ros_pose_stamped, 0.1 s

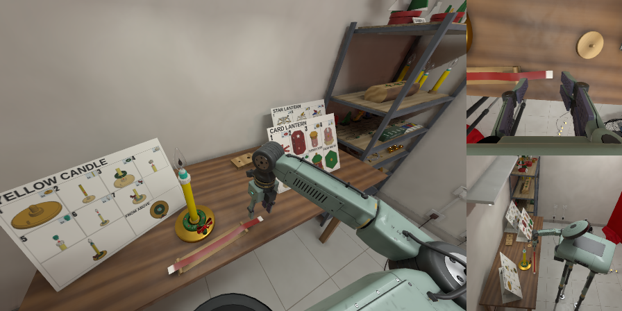R 587 -97 844, 0 0 -100, 49 -87 0, 60. Base. Camera 243 0 1344, 81 0 -59, 0 -100 0
pose: {position: {x: 0.5871, y: -0.0966, z: 0.8441}, orientation: {x: -0.967, y: -0.253, z: 0.000, w: 0.002}}
gripper: {position: 0.0601}
base: {forward: 0.0000, left: 0.0000, turn_left: 0.000}

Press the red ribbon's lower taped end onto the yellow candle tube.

pose: {position: {x: 0.5851, y: -0.0896, z: 0.8351}, orientation: {x: -0.968, y: -0.249, z: 0.000, w: 0.002}}
gripper: {position: 0.0401}
